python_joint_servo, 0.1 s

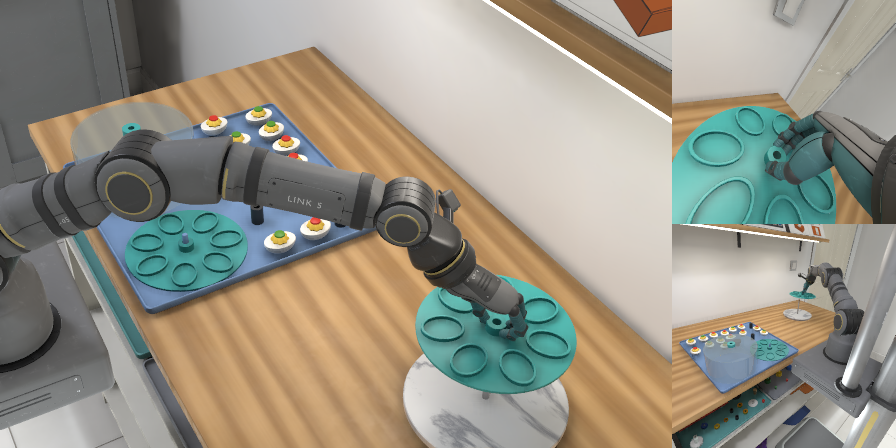R joints 32 53 -10 46 5 42 31, 609 -380 186, 25 14 -96, 46 -89 -1, 18, tips 13 23 104, 20 53 105, 5 53 105. Torso joints 588. Base. Camera 43 -994 1021, 37 68 -64, 88 -48 0
arm.servo_j([0.552, 0.934, -0.169, 0.794, 0.091, 0.727, 0.537])
arm.gripper.move(0.018)
arm.move_thumb(0.013, 0.023, 0.104)
arm.move_index(0.020, 0.053, 0.105)
arm.move_middle(0.005, 0.053, 0.105)
torso.move(0.588)
base.move(0.000, 0.000, 0.000)

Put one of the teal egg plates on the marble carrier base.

arm.servo_j([0.553, 0.928, -0.168, 0.801, 0.092, 0.724, 0.535])
arm.gripper.move(0.003)
arm.move_thumb(0.016, 0.042, 0.098)
arm.move_index(0.019, 0.043, 0.102)
arm.move_middle(0.005, 0.045, 0.101)
base.move(0.007, -0.004, 0.008)
